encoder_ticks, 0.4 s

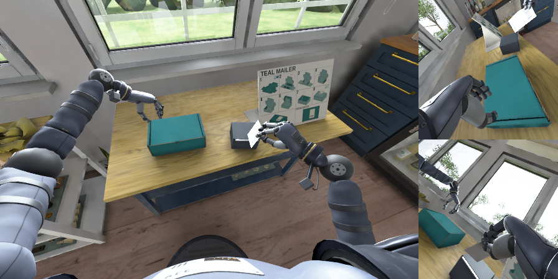R joints -15 25 20 131 85 -44 -44, 454 -225 932, 63 47 -62, 50 37 78, 0, tips 15 41 123, 23 51 125, 6 54 124, -10 41 57, -22 41 51. L joints 66 31 -49 59 91 -79 -45, 647 184 882, -11 -10 -99, -42 91 -4, 37, tips 15 -21 124, 21 -72 126, 4 -72 125, -12 -73 122, -28 -75 109. Torso joints 627. Base. Head -6 50. Camera 126 -8 1333, 63 -7 -77, -10 -99 0
1872,2332,2271,3536,3019,1544,1545,0,15,41,123,23,51,125,6,54,124,-10,41,57,-22,41,51,2793,2398,1491,2724,3083,1151,1539,37,15,-21,124,21,-72,126,4,-72,125,-12,-73,122,-28,-75,109,627,0,0,2048,1981,2622

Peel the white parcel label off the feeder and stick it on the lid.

1897,2314,2229,3538,2970,1561,1588,0,16,45,122,22,47,124,6,51,123,-10,44,55,-22,42,51,2794,2397,1491,2721,3083,1151,1537,37,15,-21,124,21,-72,125,4,-73,125,-12,-73,122,-27,-75,109,627,0,0,2048,1981,2622
